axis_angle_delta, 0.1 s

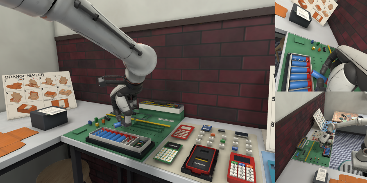R 595 121 51, 7 1 -100, 53 85 5, 3, tips 24 49 155, 25 83 157, 9 63 89, -14 60 80, -31 59 73. Base. Camera 97 -271 309, 83 53 -20, 53 -85 -3

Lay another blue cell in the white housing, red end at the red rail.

position: -2.5 -2.6 -0.1; rotation: 0.01 0.03 1.00 16.5; gripper: 0.0; thumb: 0.1 0.8 -0.3; index: 0.1 -0.7 -0.3; middle: 0.0 0.0 0.0; ring: 0.0 0.0 0.0; little: 0.1 -0.1 0.0
